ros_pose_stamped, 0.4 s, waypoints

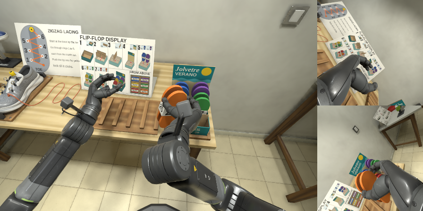R 387 -54 1131, 93 30 -22, 24 -93 -27, 61, tips 15 9 125, 24 84 126, 6 86 125, -10 43 56, -22 42 50. L 527 170 1093, 62 -78 10, -78 -62 0, 47, tips 15 -16 124, 23 -78 125, 6 -78 126, -10 -40 66, -22 -40 59. Base. Head 0 48. Camera 69 2 1464, 67 0 -74, 0 -100 0
right_pose: {position: {x: 0.3870, y: -0.0539, z: 1.1313}, orientation: {x: -0.782, y: -0.016, z: -0.596, w: 0.183}}
right_gripper: {position: 0.0612}
right_thumb: {thumb_x: 0.0148, thumb_y: 0.0091, thumb_z: 0.1246}
right_index: {index_x: 0.0237, index_y: 0.0841, index_z: 0.1258}
right_middle: {middle_x: 0.0059, middle_y: 0.0865, middle_z: 0.1253}
right_ring: {ring_x: -0.0100, ring_y: 0.0431, ring_z: 0.0557}
right_little: {little_x: -0.0220, little_y: 0.0424, little_z: 0.0504}
left_pose: {position: {x: 0.5275, y: 0.1696, z: 1.0930}, orientation: {x: 0.604, y: -0.290, z: 0.669, w: 0.322}}
left_gripper: {position: 0.0466}
left_thumb: {thumb_x: 0.0148, thumb_y: -0.0159, thumb_z: 0.1242}
left_index: {index_x: 0.0234, index_y: -0.0776, index_z: 0.1253}
left_middle: {middle_x: 0.0063, middle_y: -0.0775, middle_z: 0.1256}
left_ring: {ring_x: -0.0099, ring_y: -0.0401, ring_z: 0.0659}
left_little: {little_x: -0.0217, little_y: -0.0395, little_z: 0.0591}
base: {forward: 0.0000, left: 0.0000, turn_left: 0.000}
head: {pan: 0.000, tilt: 0.837}

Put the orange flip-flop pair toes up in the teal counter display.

right_pose: {position: {x: 0.3893, y: -0.1564, z: 1.1129}, orientation: {x: -0.770, y: 0.035, z: -0.636, w: -0.017}}
right_gripper: {position: 0.0473}
right_thumb: {thumb_x: 0.0168, thumb_y: 0.0251, thumb_z: 0.1236}
right_index: {index_x: 0.0233, index_y: 0.0776, index_z: 0.1256}
right_middle: {middle_x: 0.0061, middle_y: 0.0765, middle_z: 0.1241}
right_ring: {ring_x: -0.0101, ring_y: 0.0433, ring_z: 0.0556}
right_little: {little_x: -0.0216, little_y: 0.0424, little_z: 0.0503}
left_pose: {position: {x: 0.5277, y: 0.1691, z: 1.0931}, orientation: {x: 0.605, y: -0.290, z: 0.668, w: 0.321}}
left_gripper: {position: 0.0467}
left_thumb: {thumb_x: 0.0149, thumb_y: -0.0158, thumb_z: 0.1242}
left_index: {index_x: 0.0234, index_y: -0.0777, index_z: 0.1252}
left_middle: {middle_x: 0.0063, middle_y: -0.0776, middle_z: 0.1255}
left_ring: {ring_x: -0.0100, ring_y: -0.0401, ring_z: 0.0664}
left_little: {little_x: -0.0215, little_y: -0.0395, little_z: 0.0584}
base: {forward: 0.0001, left: -0.0001, turn_left: 0.000}
